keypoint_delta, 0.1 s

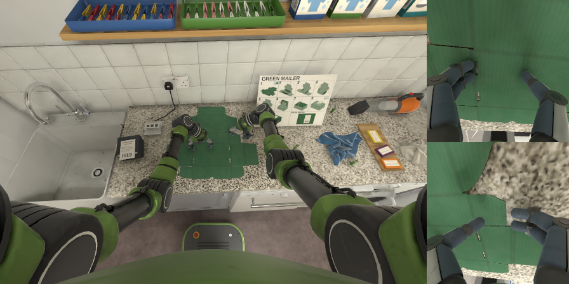R 149 874 541, -14 99 -1, 99 14 1, 40, tips 0 -29 130, 12 28 131, -12 28 131. L -71 872 471, -1 100 0, 100 1 1, 83, tips 0 50 146, 12 -49 147, -12 -49 147. Base. Head 0 60. Camera 895, 0 87 50, 100 0 0

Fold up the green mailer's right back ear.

R500506499505500501496499501t500500500i500500500m500500500 L500512500505499500496499499t500500500i500500500m500500500 B500500500
